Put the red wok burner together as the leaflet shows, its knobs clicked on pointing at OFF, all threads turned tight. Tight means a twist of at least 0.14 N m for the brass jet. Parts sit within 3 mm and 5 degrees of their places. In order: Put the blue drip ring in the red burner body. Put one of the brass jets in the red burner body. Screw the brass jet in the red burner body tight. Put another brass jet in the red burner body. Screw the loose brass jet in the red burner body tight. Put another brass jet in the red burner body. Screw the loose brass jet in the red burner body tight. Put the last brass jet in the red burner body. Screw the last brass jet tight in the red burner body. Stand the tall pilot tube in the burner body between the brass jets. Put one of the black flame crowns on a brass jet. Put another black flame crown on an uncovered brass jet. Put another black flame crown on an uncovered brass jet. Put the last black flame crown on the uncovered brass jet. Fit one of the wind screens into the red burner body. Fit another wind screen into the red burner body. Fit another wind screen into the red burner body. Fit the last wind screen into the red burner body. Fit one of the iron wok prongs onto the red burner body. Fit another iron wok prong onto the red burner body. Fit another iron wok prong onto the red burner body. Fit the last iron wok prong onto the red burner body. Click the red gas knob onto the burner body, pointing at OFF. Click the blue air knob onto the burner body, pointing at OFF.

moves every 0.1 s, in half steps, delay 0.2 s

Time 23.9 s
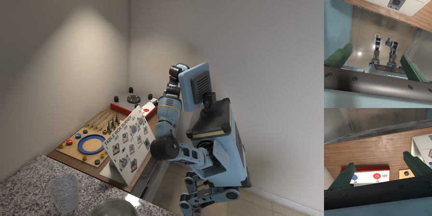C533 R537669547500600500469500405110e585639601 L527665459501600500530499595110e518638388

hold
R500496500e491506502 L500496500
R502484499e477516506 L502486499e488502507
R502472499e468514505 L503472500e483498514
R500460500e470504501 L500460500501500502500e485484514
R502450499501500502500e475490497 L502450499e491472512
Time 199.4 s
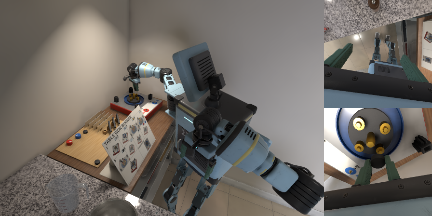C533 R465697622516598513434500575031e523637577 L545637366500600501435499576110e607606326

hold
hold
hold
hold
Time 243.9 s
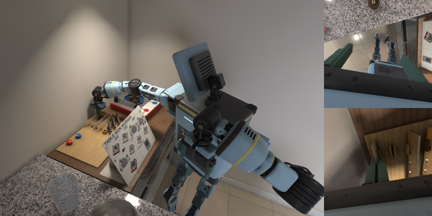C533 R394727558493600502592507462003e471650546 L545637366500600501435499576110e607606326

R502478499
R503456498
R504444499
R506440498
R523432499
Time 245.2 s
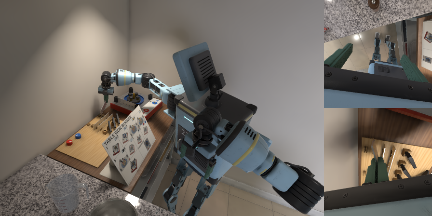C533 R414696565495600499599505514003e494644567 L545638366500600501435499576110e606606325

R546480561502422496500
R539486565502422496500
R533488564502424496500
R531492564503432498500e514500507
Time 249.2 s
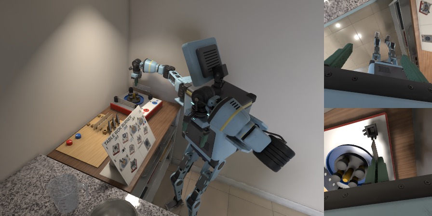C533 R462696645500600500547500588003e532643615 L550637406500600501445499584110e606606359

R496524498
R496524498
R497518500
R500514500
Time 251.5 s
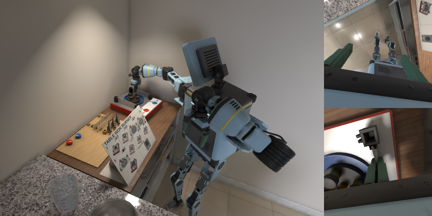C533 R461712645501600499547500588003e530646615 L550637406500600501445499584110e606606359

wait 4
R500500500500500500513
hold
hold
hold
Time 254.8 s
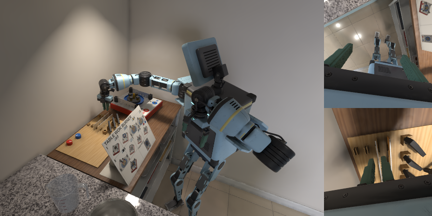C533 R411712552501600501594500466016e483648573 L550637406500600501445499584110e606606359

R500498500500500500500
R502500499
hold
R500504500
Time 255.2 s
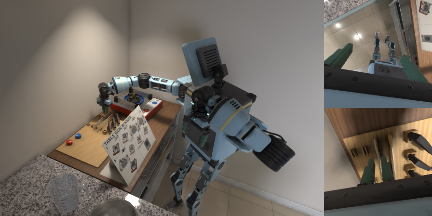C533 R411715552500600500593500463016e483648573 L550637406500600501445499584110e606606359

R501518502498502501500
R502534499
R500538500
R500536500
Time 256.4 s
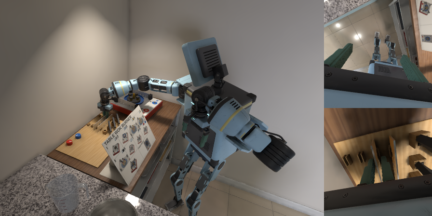C533 R411727552500600500593500462012e483653571 L550637406500600501445499584110e606606359

hold
hold
R500478500
R500444500
R502414506
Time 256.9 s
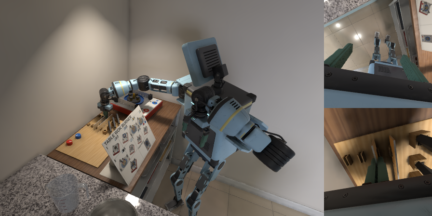C533 R411726552500600500593500462003e483652572 L550637406500600501445499584110e606606359

R507402520500502500500
R515408548
R527422583500504500500
R536444609
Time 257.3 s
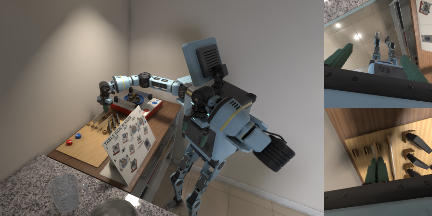C533 R412708555499600500592501462003e486645579 L550637406500600501445499584110e606606359

R541466621499504498500
R544478624499504498500
R542482622500504500500
R542482622500504500500
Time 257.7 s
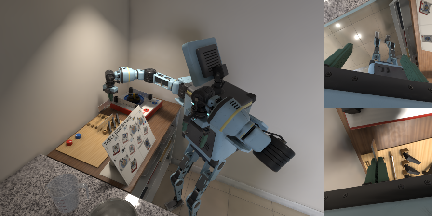C533 R420697579500600499591500459003e497643593 L550637406500600501445499584110e606606359

R544482624502504499500
R542482625502504499500
R541482623500504500500
R541484621501504502500
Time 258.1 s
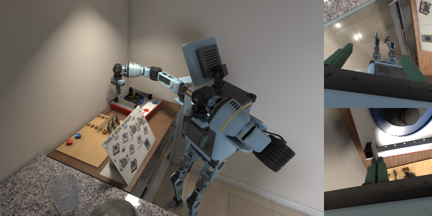C533 R430693606500600500590500456003e507643602 L550637406500600501445499584110e606606359

R541486618
R535504599502504499500
R522534568
R510536536
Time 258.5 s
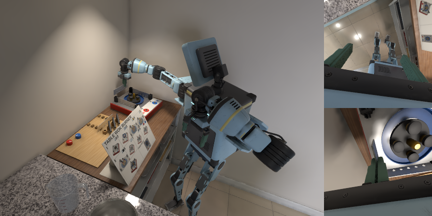C533 R439690632500600499589500454003e510642605 L550637406500600501445499584110e606606359

R503516513
hold
hold
hold
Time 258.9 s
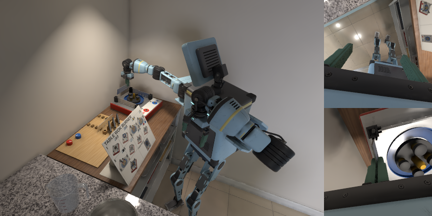C533 R442695639500600500588500453003e510643604 L550637406500600501445499584110e606606359

hold
R499502498
hold
R500502497
hold
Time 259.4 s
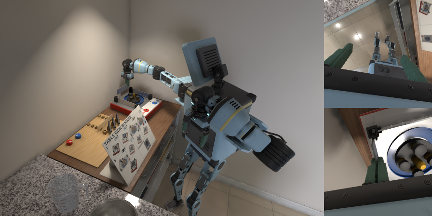C533 R442696639500600500588500453003e510643604 L550637406500600501445499584110e606606359

hold
R500500500498500501500
R498510501
R498518501498500501500
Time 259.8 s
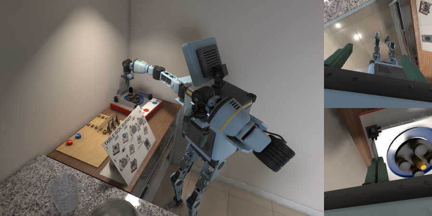C533 R442696639500600500588500453003e510643605 L550637406500600501445499584110e606606359

R500520500
R500518500
R500514500
R500514500
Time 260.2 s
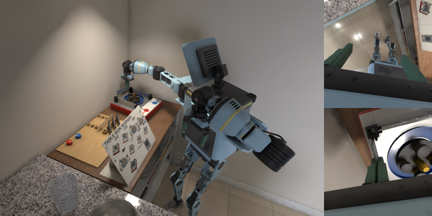C533 R441700639500600499588500453003e510643604 L550637406500600501445499584110e606606359

hold
hold
hold
hold
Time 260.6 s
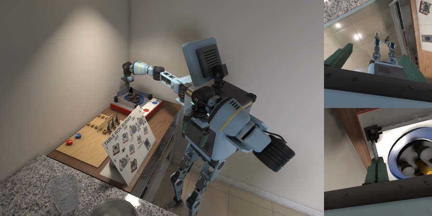C533 R441702639500600499588500453003e510644604 L550637406500600501445499584110e606606359

hold
R500498500
hold
hold
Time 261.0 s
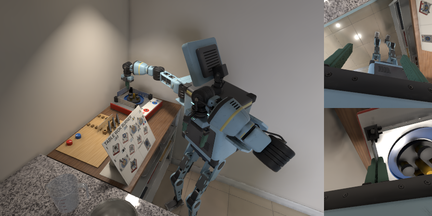C533 R441702639500600499588500453003e510644604 L550637406500600501445499584110e606606359

hold
R500516500
R500532500
R500538500
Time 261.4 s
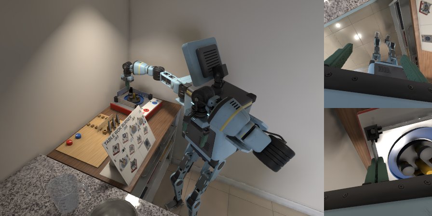C533 R441702639499600499588500453003e510644604 L550637406500600501445499584110e606606359

R501536502
R501528502
R500518500
R500508500
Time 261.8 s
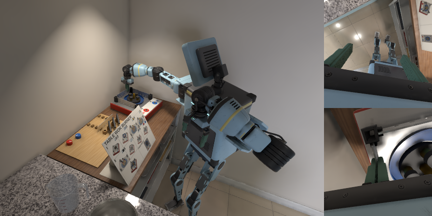C533 R441710639499600499588500453003e509645603 L550637406500600501445499584110e606606359

R500502500
R500502500498500501500
hold
hold
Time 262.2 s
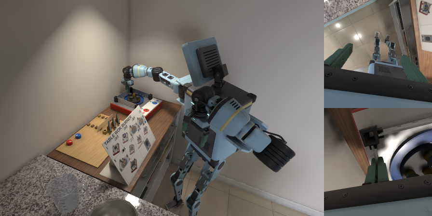C533 R441712639499600499588500453003e508645603 L550637406500600501445499584110e606606359

hold
hold
R500500500500500500500
hold
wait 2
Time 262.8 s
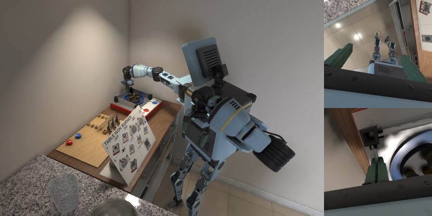C533 R441712639499600499588500453003e509645603 L550637406500600501445499584110e606606359

hold
R500500500500500500513
hold
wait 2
R500488500
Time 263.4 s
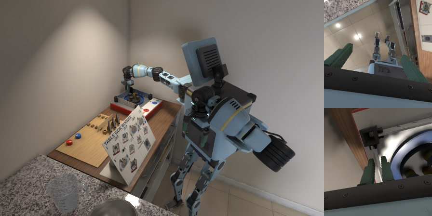C533 R441712639499600499588500453016e509645603 L550637406500600501445499584110e606606359

R500464500498500501500
R500450500
R501450502
R496452483
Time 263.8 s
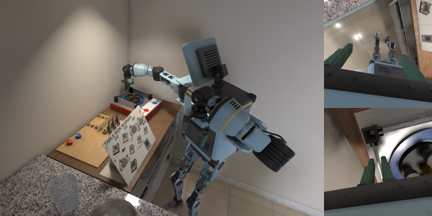C533 R441705639499600499588501453016e510644604 L550637406500600501445499584110e606606359

R488448455
R481462424500496500500
R478492398
R472514382499496498500
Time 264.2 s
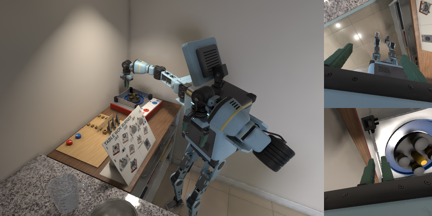C533 R439695630499600499589501454016e513642606 L550637406500600501445499584110e606606359

R471520377499496498500
R471520377500496500500
R471520377500496500500
R471520377499496498500
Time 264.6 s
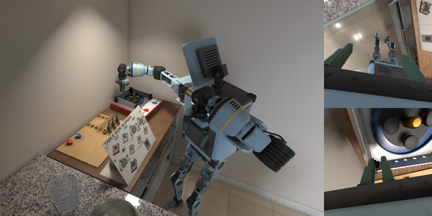C533 R433698604499600500590501457016e510643604 L550637406500600501445499584110e606606359

R471520377499496498500
R472520379500494500500
R472520379
R472522382500496500500e450506445
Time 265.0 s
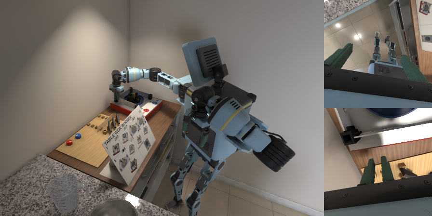C533 R426703577500600500592500460016e500645596 L550637406500600501445499584110e606606359

R473524386500496500500
R477532406500496500500
R487552440
R492546470
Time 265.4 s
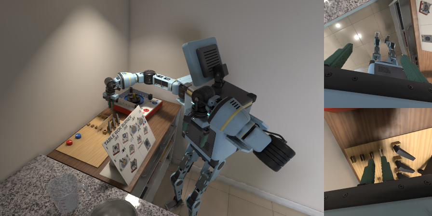C533 R420709553500600500593500462016e490647584 L550637406500600501445499584110e606605359

R496524490498498501500
hold
hold
hold
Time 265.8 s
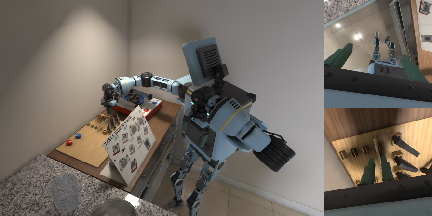C533 R419715549500600500593500463016e488649581 L550637406500600501445499584110e606605359

R500518500500502500500
R502536499
R503542500
R500536500500502500500
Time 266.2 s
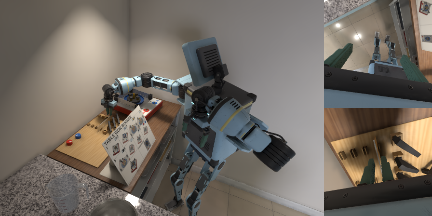C533 R419719548500600500593500463016e488651580 L550637406500600501445499584110e606605359

R500532500
R500526500500500500500
R500516500
R500504500
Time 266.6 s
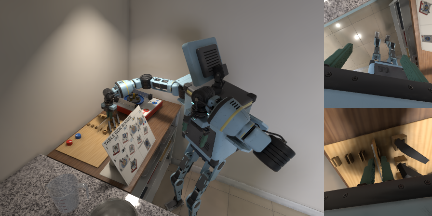C533 R419726549500600500592500462016e487653579 L550637406500600501445499584110e606605359

hold
hold
R500500500500500500485
hold
hold
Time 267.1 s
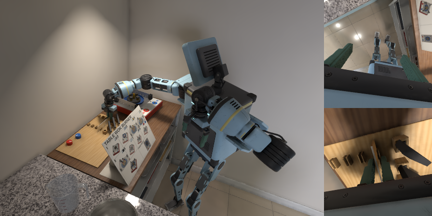C533 R419726549500600500593500462012e487653579 L550637406500600501445499584110e606605359

hold
R500494500
R500464500
R500430500
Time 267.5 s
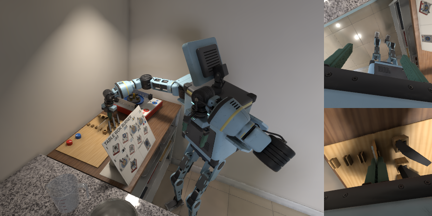C533 R419726549500600500593500462003e487653579 L550637406500600501445499584110e606605359

R504410505
R512404511500502500500
R531404529500504500500
R552412548
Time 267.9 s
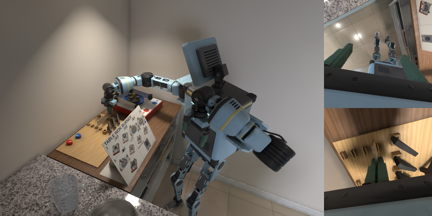C533 R421708550499600500592501461003e489648583 L550637406500600501445499584110e606605359

R572436565499504498500
R584464576
R590484583502504499500
R592494585e597492572
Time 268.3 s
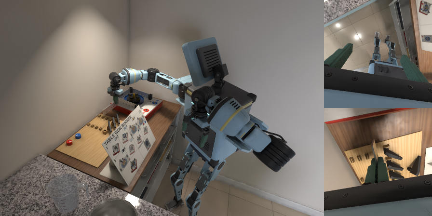C533 R435694563499600500591500459003e503643599 L550637406500600501445499584110e606605359

R593496583499504498500e602496563
R592498582e604500553
R590496583500504500500e607498545
R590496583e608498536
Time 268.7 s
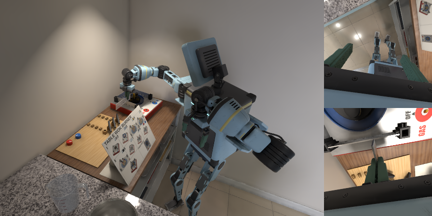C533 R455693581500600500590500457003e525642613 L550637406500600501445499584110e606606359

R590496583502502499500e609498528
R590496583500504497500e608498518
R588496580e607500511
R583498574500502500500e598502503
